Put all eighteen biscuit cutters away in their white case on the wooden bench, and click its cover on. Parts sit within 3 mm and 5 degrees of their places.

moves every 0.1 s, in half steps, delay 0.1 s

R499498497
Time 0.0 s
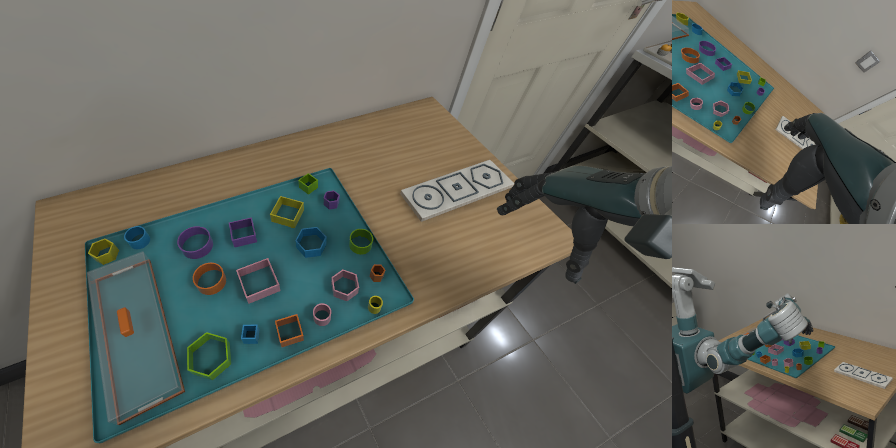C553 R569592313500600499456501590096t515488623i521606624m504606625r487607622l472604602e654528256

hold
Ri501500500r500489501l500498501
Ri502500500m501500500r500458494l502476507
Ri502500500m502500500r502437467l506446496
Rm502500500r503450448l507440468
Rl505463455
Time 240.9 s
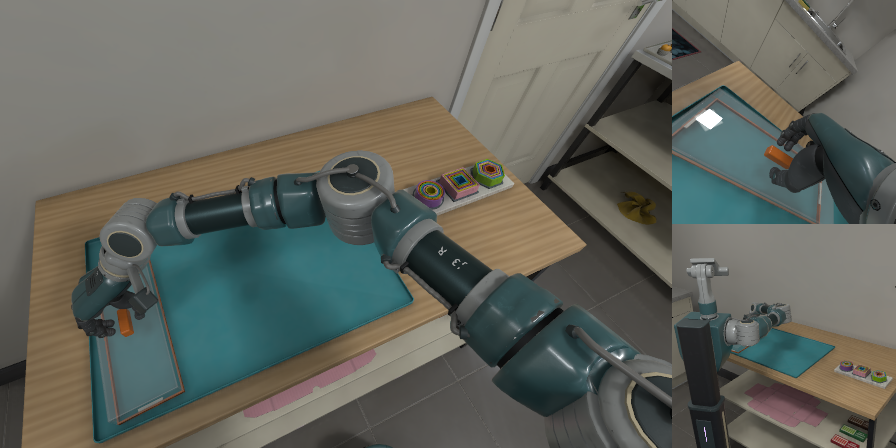C553 R410652306500600500412500453035t515521625i524571625m506571626r490541566l478539559e510586323

Rt500504499m500498499r500500499
Rt500502500i500497500m500496500r500500501
Rt500504500i500495500m500495500
R501498498i500495500m500496500
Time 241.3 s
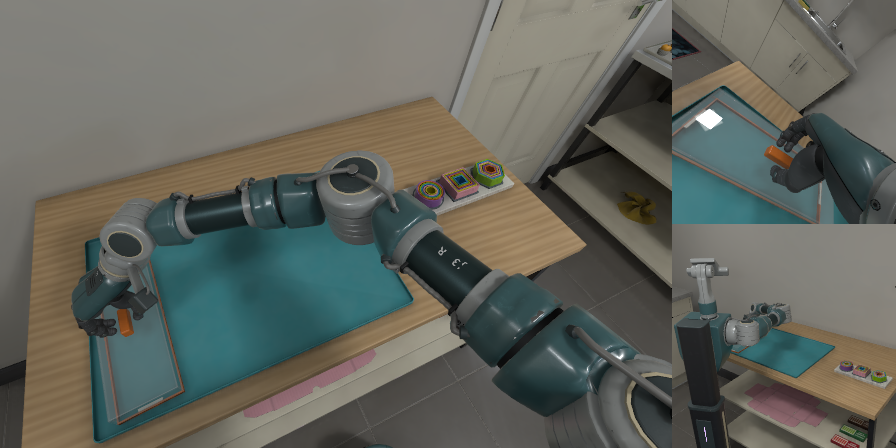C553 R410652306500600500412500453027t516525624i524567625m506566625r490540566l479539559e510586323

Rt499504500i500495500m500495500
Rt499504500i500495500m500495500
Rt500504500i500495500m500495500
Rt500504500i500495500m500495500
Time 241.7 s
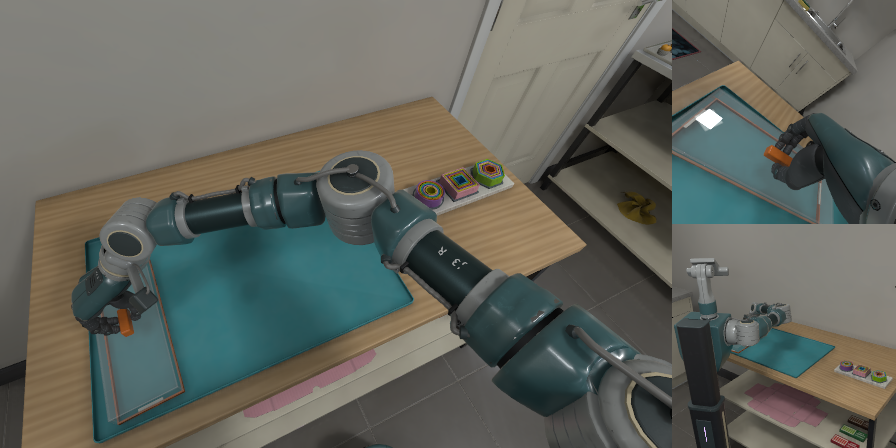C553 R410652306500600500412500453015t515530624i524560626m506560625r490540566l479539559e510586323

Rt500499500i500494500m500499500
Rt500503499i499498499m500498499r500500499
Rt501509498i499498499m500497498r500500497l500500498
Rt501514496i499497498m500495497
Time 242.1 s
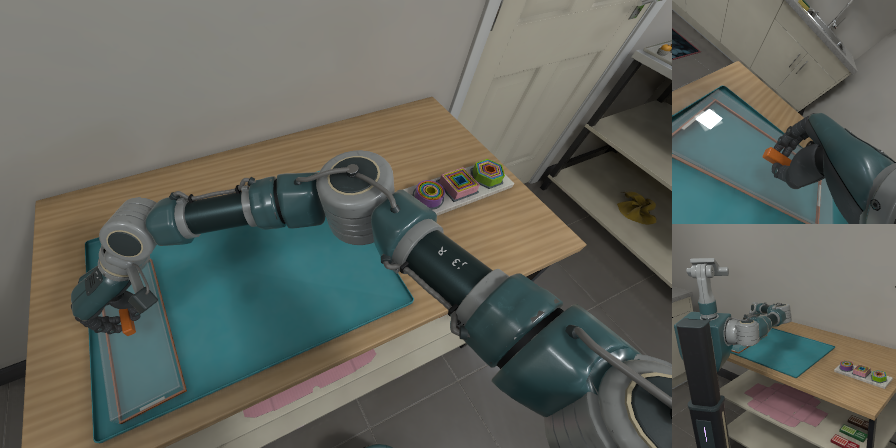C553 R410652306500600500412500453014t515530624i524558626m506558625r490540566l479539559e510586323

Rt501512497r500500497l500500497
Rt501512497i499494498m499494498r500500497
Rt501511497r500500497l501500498
Rr500500497l501501498
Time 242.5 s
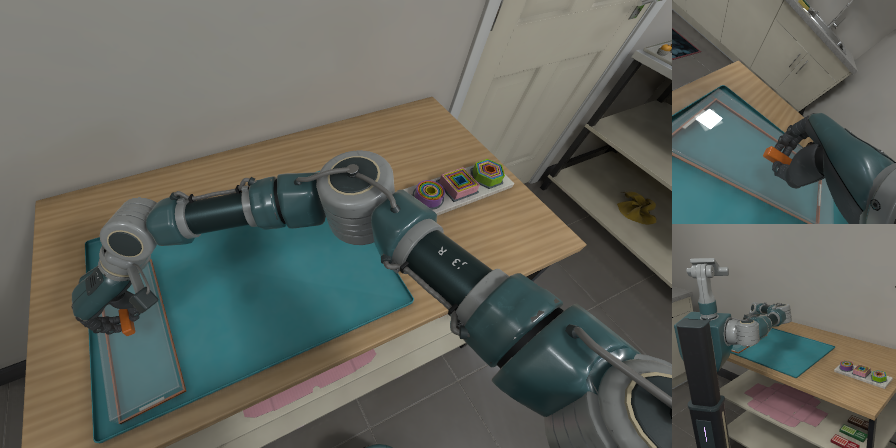C553 R410652306500600500412500453012t515532624i524558625m506558625r490540561l479540556e510586323

Rr500500497l500501498
R501496496
R501482496r500501497l500500498
R504464499
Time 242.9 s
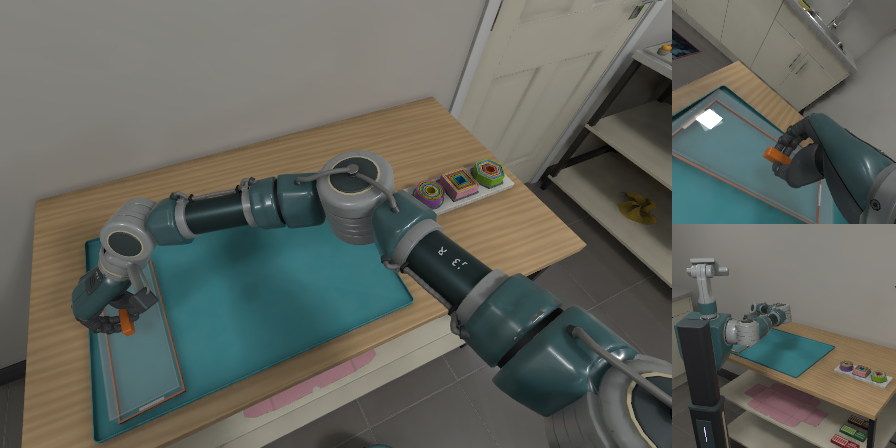C553 R410652306500600500412500453012t515532624i524558625m506558625r490540559l479541554e510585324

R518446508500504500500l500501498e518468517
R538440517500510500500e538458530
R564444530500518500500r499501499e570454543
R584456544500522500500e586458546
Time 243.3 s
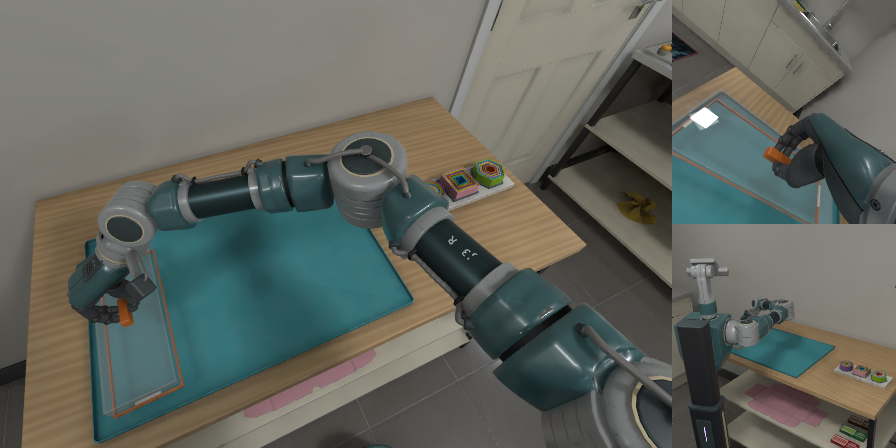C553 R418640310500600500409500459012t515532624i524558625m506558625r490541557l478541551e519577330

R596472552500526500500e597464544
R601488551500526500500r500502499e600474536
R601496551500526500500e602482529
R601498551500528500500e605484521
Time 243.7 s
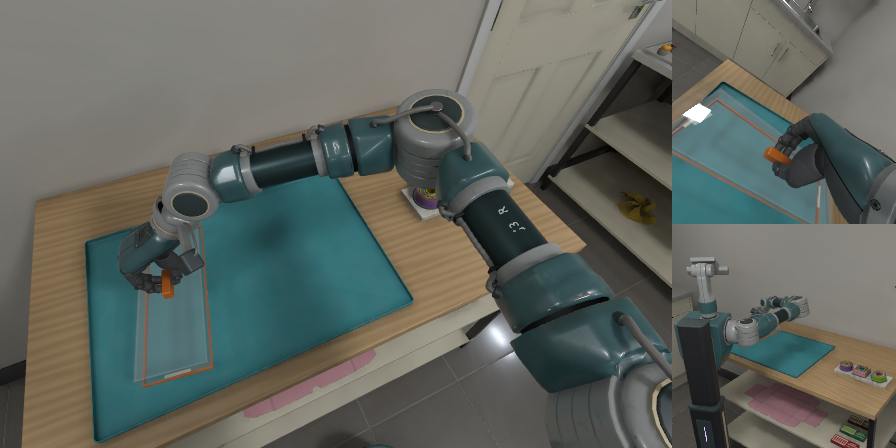C553 R438636322499600500403499477012t515532624i524558625m506558625r490543556l478542551e542570338

R603498552499528497500e603490514
R603498552499526497500e603498508
R600498553501526498500e603502502
R600500553500528500500e601504495
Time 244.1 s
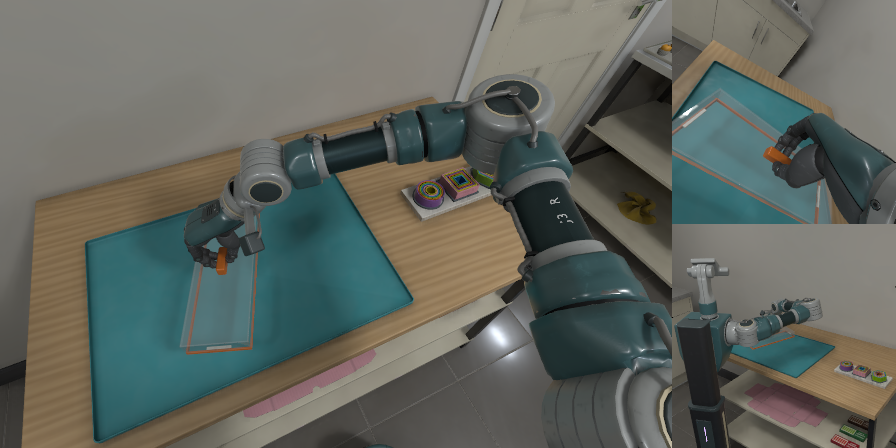C553 R457636332500600500400500495012t515532624i524558625m506558625r490543556l478542551e564568340

R600500553500528500500e601508488
R603500552501526498500e601510482
R603498552501526498500
R601498551501526498500
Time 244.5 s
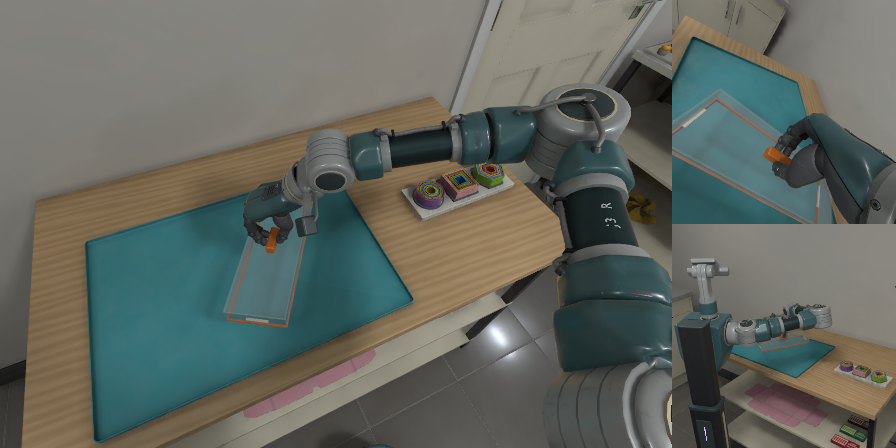C553 R481636346500600500401500517012t515532624i524558625m506558625r490543556l478542551e586571337

R600498553500528500500
R600498553500528500500
R602500554500526500500
R601500551501526498500
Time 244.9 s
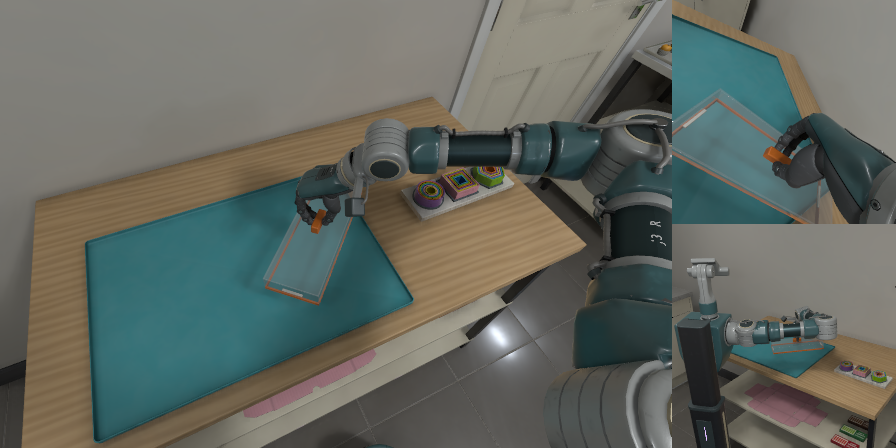C553 R500636356499600500406499534012t515532624i524558625m506558625r490543556l478542551e605575328

R601500551499528497500
R600498553500528500500
R602498554500526500500e552522452
R601498551501526498500e547522457
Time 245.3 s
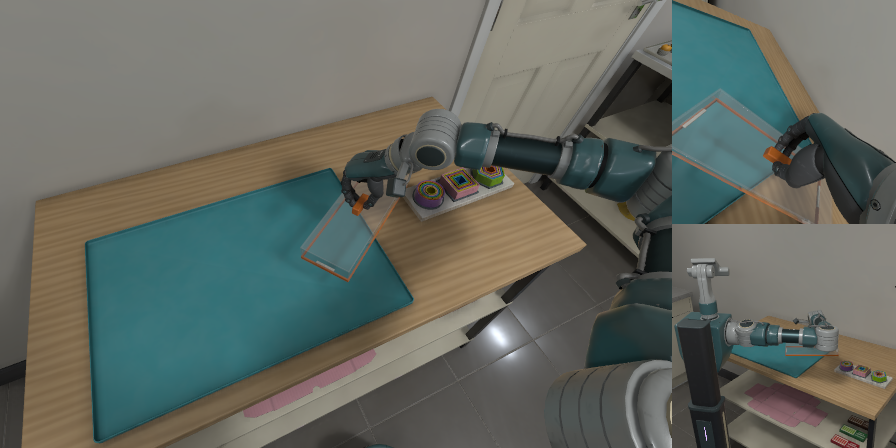C553 R522637368500600500415500552012t515532624i524558625m506558625r490543556l478542551e618579319

R601498551501528498500e539518460
R600498553500528500500e534514463
R600498553500528500500e528514467
R601498551500526500500e522514472
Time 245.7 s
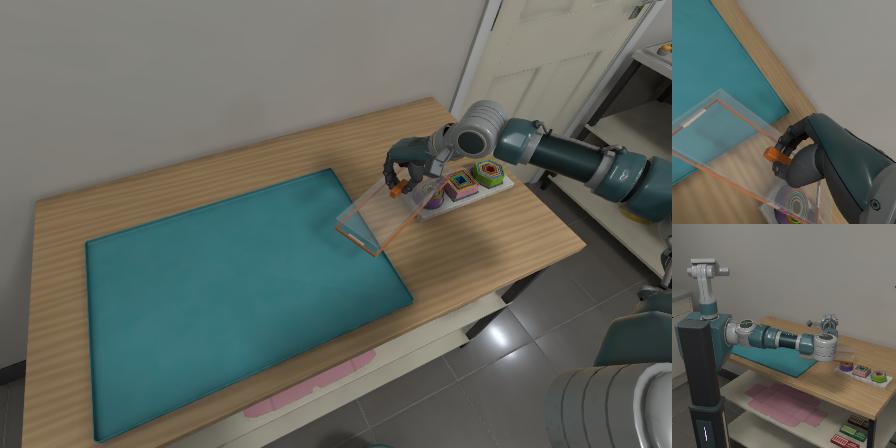C553 R543636380500600500427500568012t515532624i524558625m506558625r490543556l478542551e625583311

R601498551501526498500
R600498553501528498500
R600500553501528498500t500511497
R599498551502526501500e504510493
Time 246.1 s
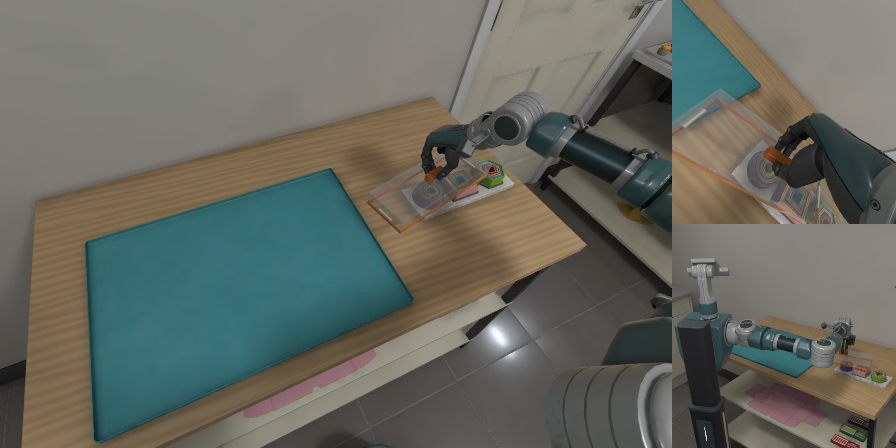C553 R564637392500600499442501581012t515532624i524558625m506558625r490543556l478542551e628584307

R585498542502522501500
R567500533500518500500
R547504524501514498500
R530508517501510498500
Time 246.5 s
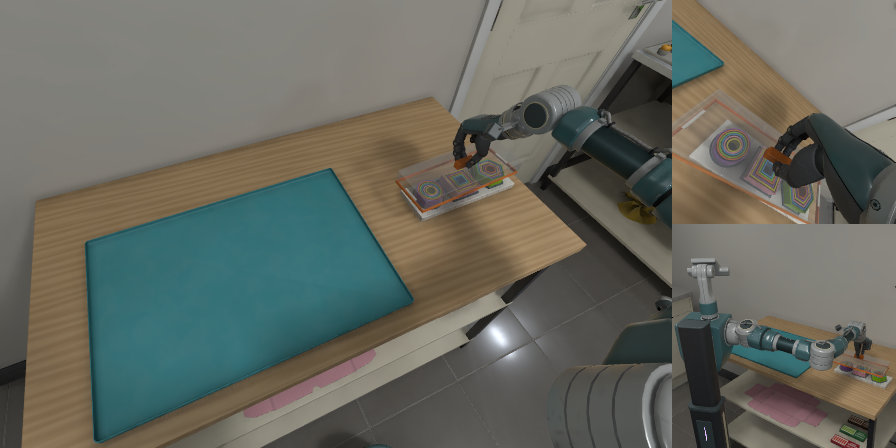C553 R581637401499600499455500589012t514532624i524558625m506558625r490543556l478542551e629585306

R514510507
R504508501
hold
R499500496
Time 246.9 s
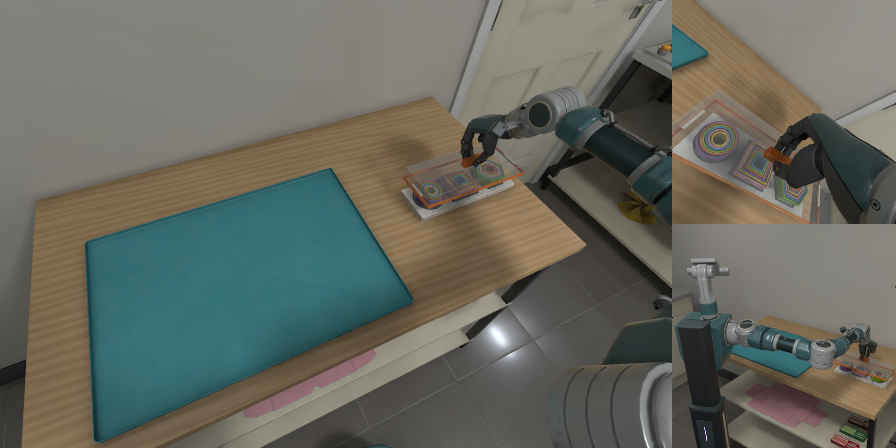C553 R584639403500600500458500591012t514532624i524558625m506558625r490543556l478542551e629584306

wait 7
R499496497
hold
hold
R497498497
hold
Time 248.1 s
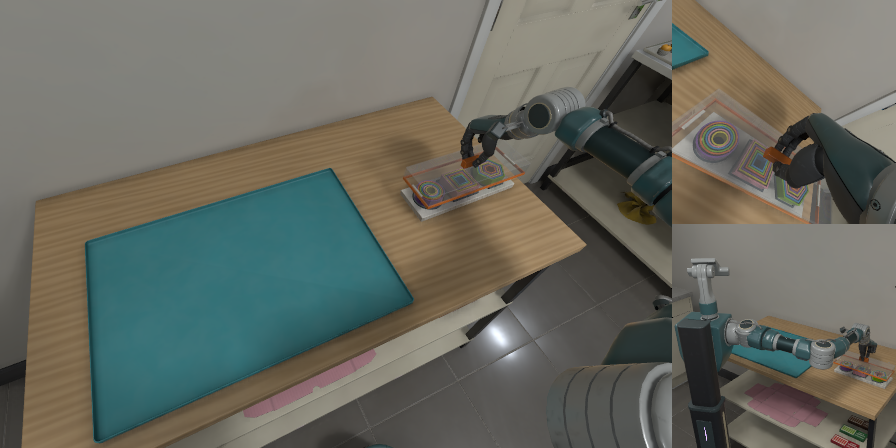C553 R584639403500600500458500591012t514532624i524558625m506558625r490543556l478542551e629584306

hold
R499502497
R499510497
R499520497503500499500
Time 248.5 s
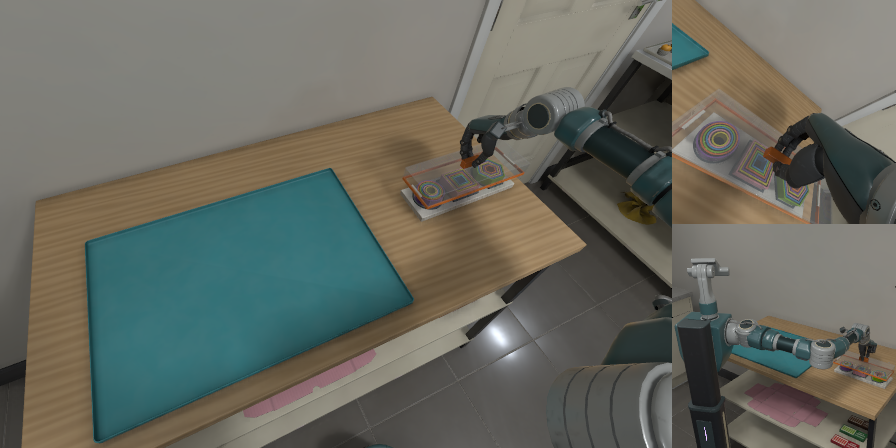C553 R584640403500600500458500591012t514532624i524558625m506558625r490543556l478542551e628584306

R498524499
R499524497503500499500
R499518497
R499512497
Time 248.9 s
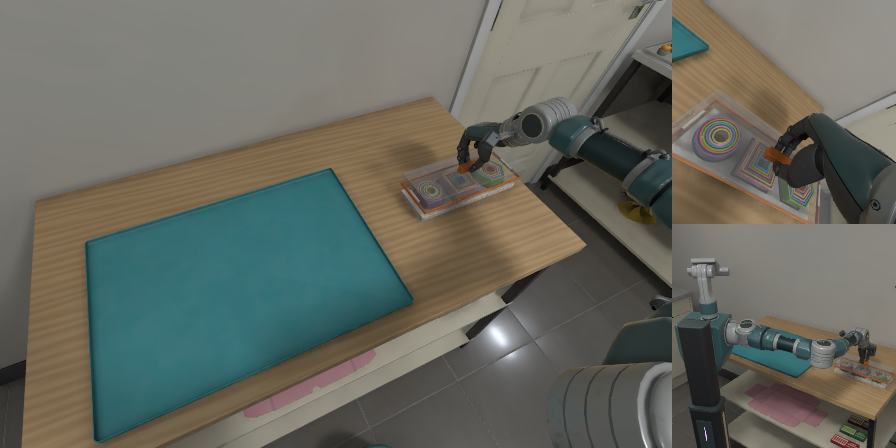C553 R584646404501600501458499591012t514532624i524558625m506558625r490543556l478542551e628584307

R499508497
R499504497
hold
hold
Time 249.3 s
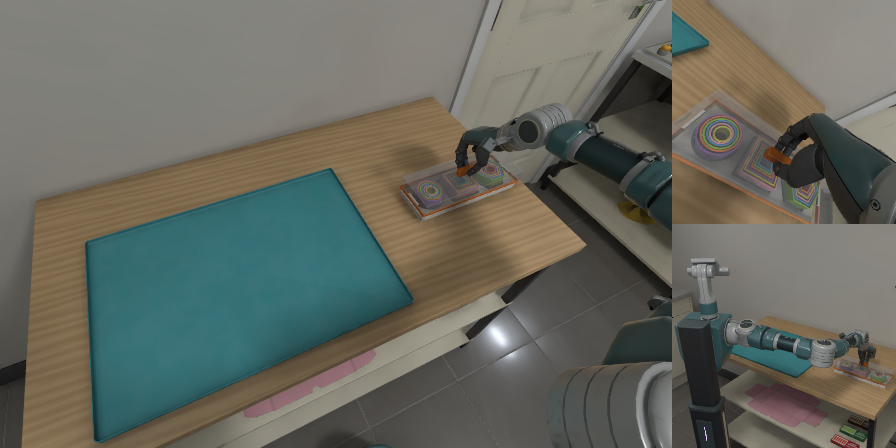C553 R584647404501600501458499591012t514532624i524558625m506558625r490543556l478542551e628584307

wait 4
R499498496
R499500496
R498500495503502499500
R498500495
R499502496
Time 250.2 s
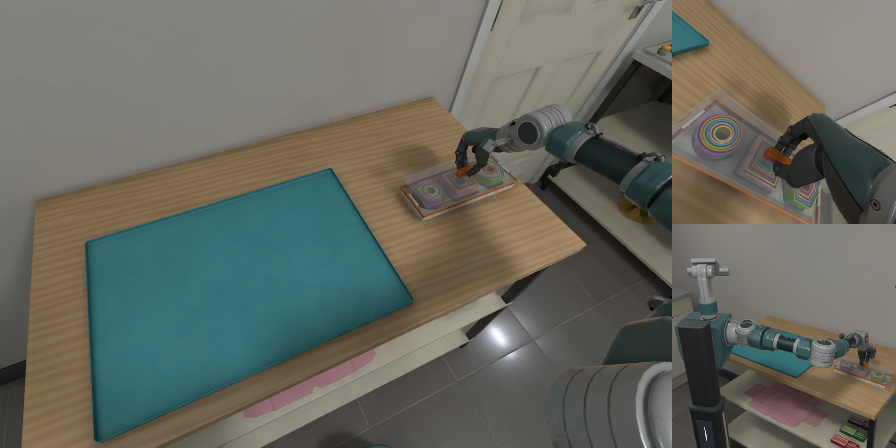C553 R584648403502600502458499591012t514532624i524558625m506558625r490543556l478542551e628584307

R499504497
R499506497
R499506497
R499506496
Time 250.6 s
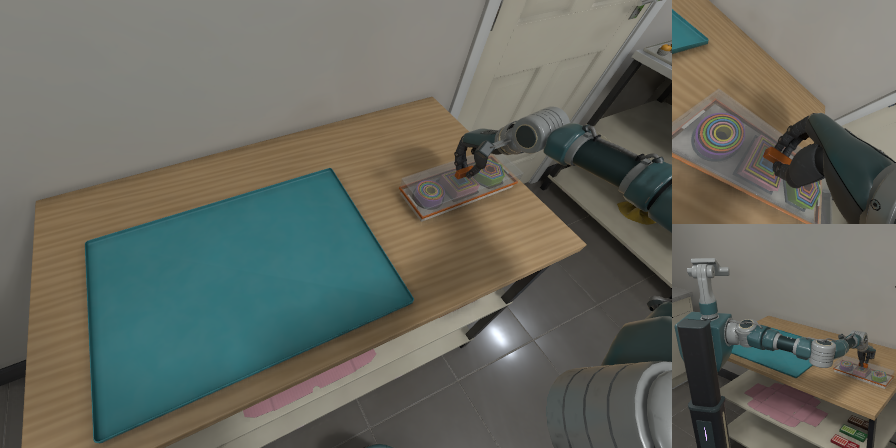C553 R584649403502600502458499591012t514532624i524558625m506558625r490543556l478542551e628584307

R499504497
R499502497
R499500497
hold
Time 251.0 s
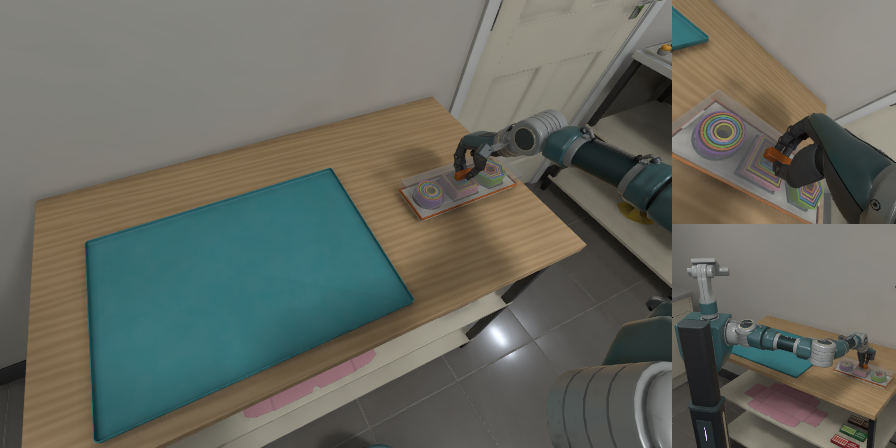C553 R584650403502600502458499591011t514532624i524558625m506558625r490543556l478542551e628584307

hold
R499502496t502519494i498490497m500491496r500499501
R499506496t503529488i497485494m500486493
R499510497t503530487m499485492
R499514497t503530487i498484493r500501500
R499518497i498485494e497504503
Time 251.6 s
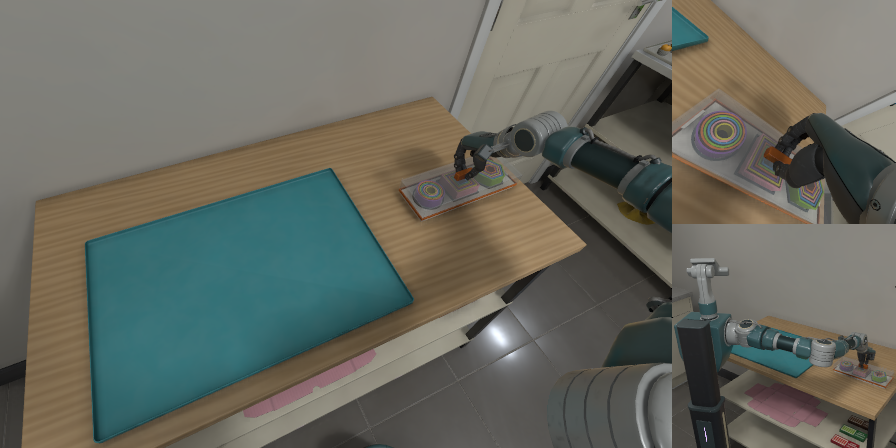C553 R584650403501600503459498591010t514532624i524557625m505557625r490543556l478542551e628583308

R501522496t504530487e496508505
R501526496
R501528498
R497502501500500500500
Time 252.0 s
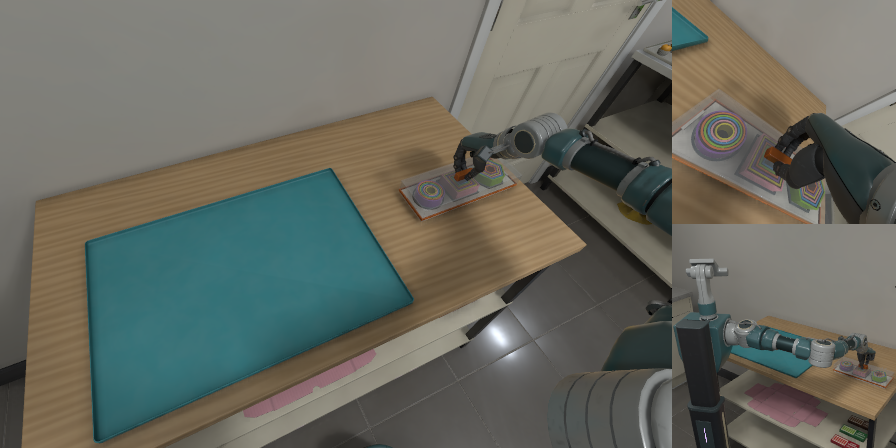C553 R583651403501600503459497591010t514532624i523557625m505557624r490543556l478542551e627584308

R498500499498500499500
hold
hold
hold
hold
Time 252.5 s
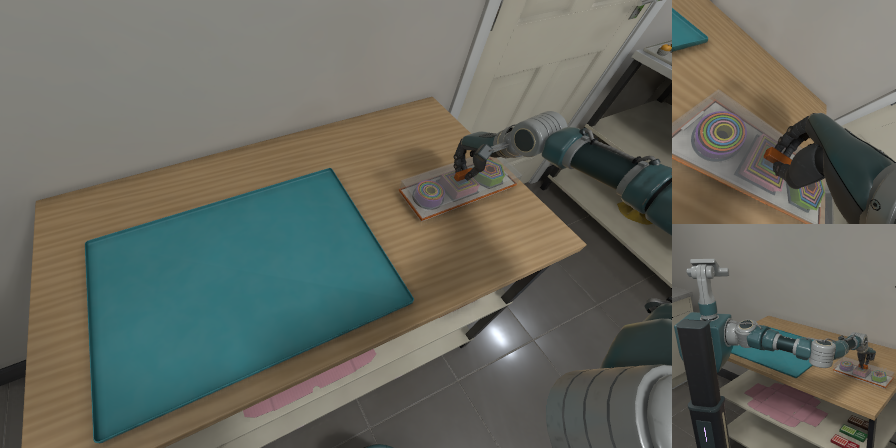C553 R583651403501600503459498591010t514532624i523557625m505557624r490543556l478542551e628584307

R499504497
R499502496501498498500t504528489i498488495m501488494r500500499
R499500496t503525491i498489496m501489495
R499498496t503523492i498489496m500490495
R497496497t502521493i498490496m499490496
R497496497t502520493
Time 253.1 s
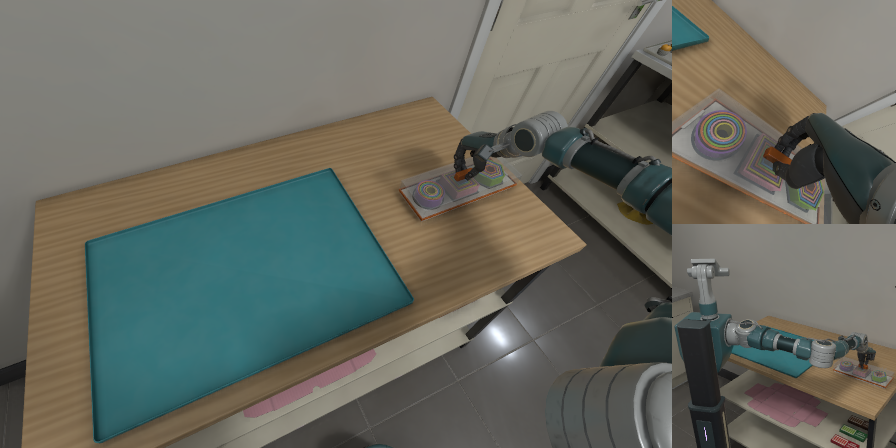C553 R584650403501600503458498591011t514532624i523557625m507557625r490543556l478542551e628584307

Rt502520494i499490497m499490496
R497496497500500500500t502519494i499491497
Rm499491496
hold
R499496496
Rt502518495i498492497
Rt501508498i499496499m500496498
R498498495t500499500i501500500m499500500
R497500497i500501500m500501500
R499502497t500499500i500501500m500501500
Rt500498500i500502500m500502500
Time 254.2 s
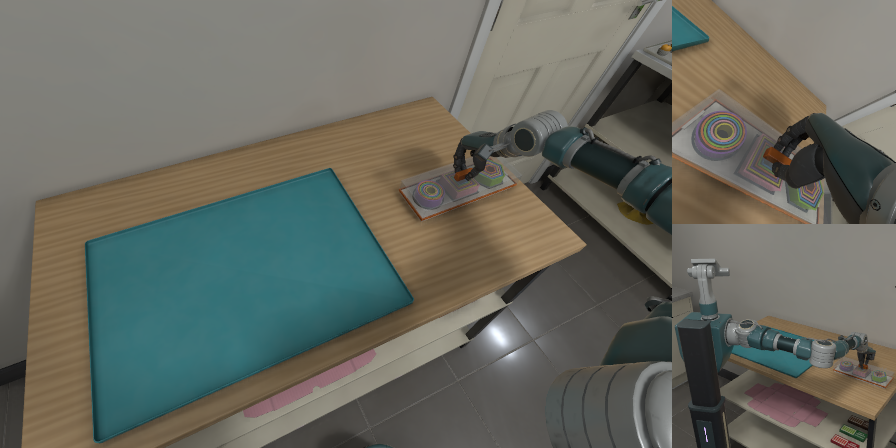C553 R583650403501600503458498591015t514529625i524559626m506559626r490543556l478542551e628584307

R499498496t500497500i500503500m500503500
R499486496t501492499i500510499m500510499r500499502l500499503
R499470496t501488499i499515499m500514499r500498506
R499450496t501485500i499518500m500517500r500499504l501497504
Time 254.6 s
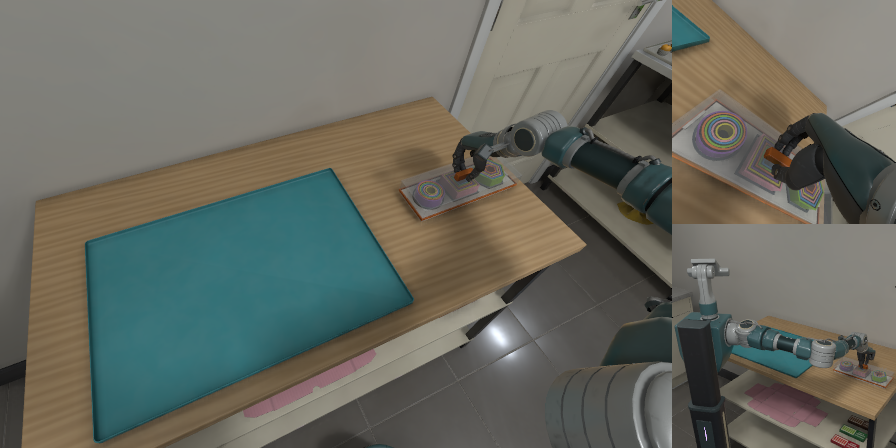C553 R583649403501600503458498591027t515524624i524566625m506566625r490542557l478541553e628584307

R499432496t500484500i500517500m500517500r500497504l501499504
R492412491t500483500i500517500m500517500r500498504l500499504
R484396484t500482500i500517500m500517500e500504500
R469398468497500501500t500483499i500517500m500518500l500500502
